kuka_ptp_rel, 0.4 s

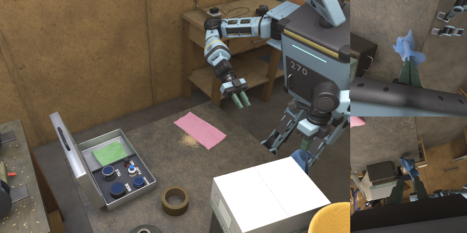R joints 97 56 -95 122 122 -19 126, 412 -51 171, 9 92 -38, -99 10 0, 28. L joints 132 58 -102 115 -79 90 -32, 442 283 231, 0 0 -100, -100 -3 0, 1. Torso joints 440. Base. Camera 1155 638 930, -38 -66 -65, -87 50 0

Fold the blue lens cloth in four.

R: PTP_REL {A1 1.03, A2 0.16, A3 -0.20, A4 0.46, A5 -0.35, A6 0.06, A7 0.85}
L: PTP_REL {A1 5.88, A2 -6.36, A3 2.18, A4 -2.18, A5 7.21, A6 3.44, A7 8.87}
L: GRIP(2.6)
SET_torso({t1 -3.0})
